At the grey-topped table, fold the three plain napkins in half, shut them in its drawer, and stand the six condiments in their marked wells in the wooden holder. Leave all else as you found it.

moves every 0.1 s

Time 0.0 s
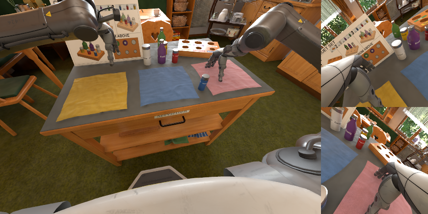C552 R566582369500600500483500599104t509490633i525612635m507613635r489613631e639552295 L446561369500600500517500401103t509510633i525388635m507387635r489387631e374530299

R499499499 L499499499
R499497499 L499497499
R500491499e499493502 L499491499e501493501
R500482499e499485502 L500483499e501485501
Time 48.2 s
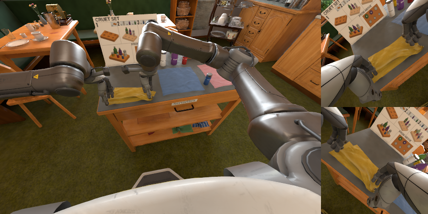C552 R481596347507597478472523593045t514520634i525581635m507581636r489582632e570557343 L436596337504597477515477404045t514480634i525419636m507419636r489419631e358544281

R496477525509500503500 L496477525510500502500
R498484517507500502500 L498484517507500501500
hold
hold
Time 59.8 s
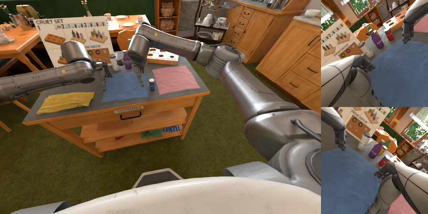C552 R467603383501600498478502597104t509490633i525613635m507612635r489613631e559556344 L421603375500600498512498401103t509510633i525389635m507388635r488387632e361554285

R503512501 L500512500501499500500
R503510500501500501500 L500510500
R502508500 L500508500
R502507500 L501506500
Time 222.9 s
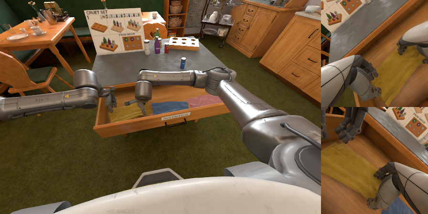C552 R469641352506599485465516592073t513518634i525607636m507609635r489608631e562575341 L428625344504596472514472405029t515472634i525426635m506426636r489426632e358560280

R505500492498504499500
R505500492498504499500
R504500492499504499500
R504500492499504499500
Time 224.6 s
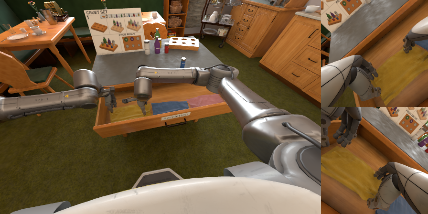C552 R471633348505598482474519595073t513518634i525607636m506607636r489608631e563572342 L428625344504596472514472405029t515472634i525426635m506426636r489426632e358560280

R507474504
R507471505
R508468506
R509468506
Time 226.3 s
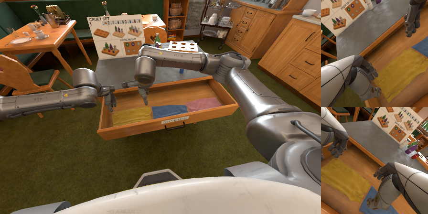C552 R475615351505598482474519595073t513518634i525607636m506607636r489608631e567563343 L429624344504596473514472405029t515472634i525426635m506426636r489426632e358561280

R501476499e500477500 L501475499e501477501
R501477499e500478500 L501476499e501478501
R501476499e500477500 L501476499e501478501
R501476499e500478500 L501476499e501477501
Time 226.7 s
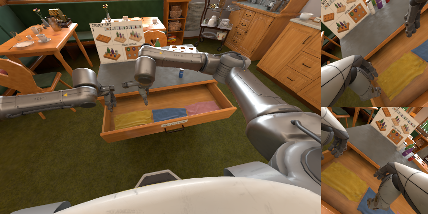C552 R476615351505598482474519595073t513518634i525607636m506607636r489608631e567563343 L429624344504596472514472405029t515472634i525426635m506426636r489426632e358561280

R501476499e500477500 L501475499e501477501
R501476499e500477500 L501475499e501477501
R501478500e500479500 L501478499e501479501
R501485499e500485499 L501485499e501484501
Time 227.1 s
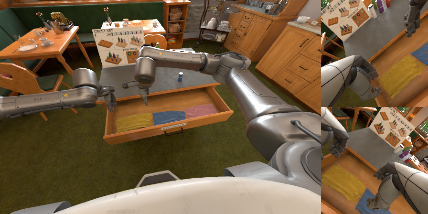C552 R476616351505598482474519595073t513518634i525607636m506607636r489608631e567563343 L429624344504596473514472405029t515472634i525426635m506426636r489426632e358561280

R501493499 Le501493501
hold
hold
hold
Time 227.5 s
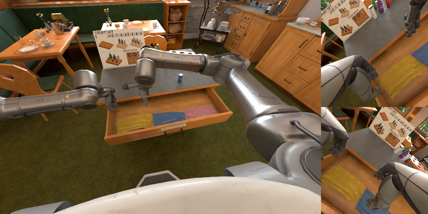C552 R476617351505598482474519595073t513518634i525607636m506607636r489608631e567563343 L429625344504596472514472405029t515472634i525426635m506426636r489426632e358561279

hold
R503492501501500500500t498489500m500499500r500499500 L509499498508499501500t500499500i500501500m500502500r500502500
R505486503502501500500i500497500m500496500r500495500 L516501496515499503500t501496500i500505500m500505500r500506500
R506483504502501501500i500493500m500492500r500492500 L521503493518499503500m500506500
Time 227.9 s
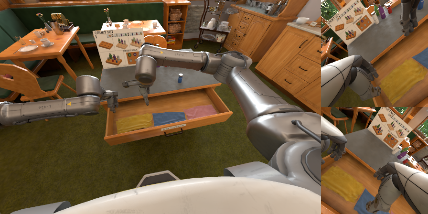C552 R477613352505598483475517595079t512509634i525604636m506604636r489604631e568561343 L432626344502599485515485402024t515470634i525429635m506430636r489430632e359564279

R506484503502501501500i500491500m500490500r500490500 L523504492518499503500t501496500i500505500m500506500r500506500
R505485504502501501500t500502500i500502500m500501500r500497500 L523504492517498503500t500497500i500505500m500506500r500506500
R504485504503501501500t501513500i500498501m500499500r500498500 L523505491517499503500t500497500i500505500m500506499r500506500
R503486504503501501500t500499500i500498499m500497500r500498500 L523506490517499502500t500497501i500505500m500506500r500506500e514531505
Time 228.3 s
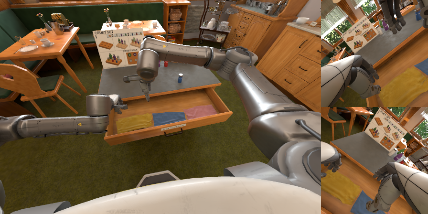C552 R478608354503599487476514596069t513514634i525600637m506600636r489598631e570557343 L441628342498600510517510402013t516466634i525436635m506437635r489437632e362576280

R501486503502501500500i500495499r500497500 L523507488516499502500t501496500i500505500m500505500r500506499
R500487503502501500500t499496500i500504500m500499500r500499500 L524507487515499503500t501495500i500505500m500505500r500506499
R500487504502501500500t500497500i500497500m500498500r500499500 L524507485515499503500t501494500i500506500m500505500
R500488504502502501500 L525508483515499503500i500506500m500504500
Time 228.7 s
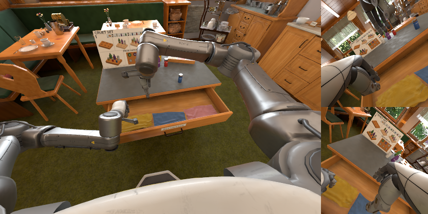C552 R478602356503599489477511597072t512508634i525597636m506596636r489596631e570554343 L450630338494595531518531407001t517460634i525442636m506444636r489444631e369589282

R500488503502502501500i500495499 L526509481515498503500t501495500e526534506
R499488503503501500500 L526510479514498503500t501495500
R498488503503500500500 L526511478514499503500t500496499i499503499m500501499e530538497
R497489503502501501500 L525512477513499503500t501487495i498508497m500504498e529546485
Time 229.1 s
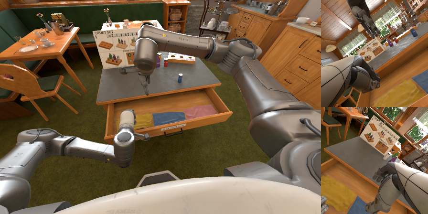C552 R477598358502600493479507597071t511507634i525594635m506595636r489596631e569551344 L460634330490586549518550416000t517456634i525445636m506446635r489444631e381604283

R497489503502501501500 L524512477512499503500t502478491i497513495m500506497e529549475
R496489503502501500500 L524513476512499503500t501485494i498509496m500504498e528548469
R496489503502501500500 L524515475513500503500t500495498i498504498m500501499e527544465
R495489502502501501500 L523517474513500503500t500500499i499501499m499500500e525539462
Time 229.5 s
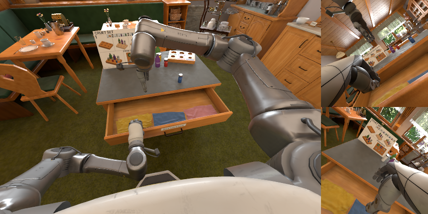C552 R475594360501600495480505598071t511507634i525594635m506595636r489596631e567548344 L469639321486576564517565426000t518454634i525445636m507447635r489444631e393623272

R494489502503501501500 L522518474512500502500e523534460
R494490503 L520519477510500502500e521528462
R493491503502501500500 L518520481509500502500e518522467
R492492503502501500500 L515521487508500502500m501500500e515517471
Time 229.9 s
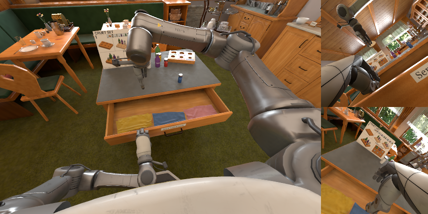C552 R472590362500600498482502598071t511507634i525594635m506595636r489596631e564546345 L477647313483565574515576436000t518456633i525445635m506447635r489444631e402636257

R492492502502500500500 L512522491507500501500e513514473
R495495501 L510524493506500501500e511512474
R498497500501500501500 L509524493506501501500e511510476
L508523495505501501500
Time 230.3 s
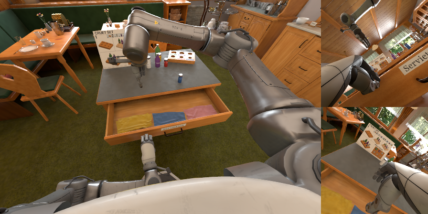C552 R470589363500600500482500598071t511507634i525594635m506595636r489596631e562545345 L481657311482558579513581444000t518456633i525445635m507446635r489444631e407641246

L506521497504500501500i499502499
R501500499 L503518499504500501500
L501515500504500501500
L501513501503500501500t500497500i499503499
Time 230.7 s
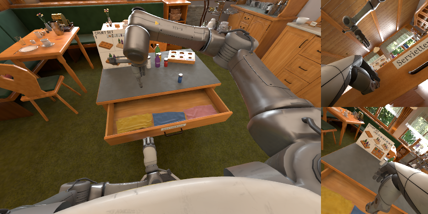C552 R470589363500600500482500598071t511507634i525594635m506595636r489596631e562545345 L482664311481553583512585449000t518456633i525445635m507446635r489444631e410642244

L501512502503500501500t500497500
L500510504503500500500
L499508506502500500500t500497499
L499504504t500497499
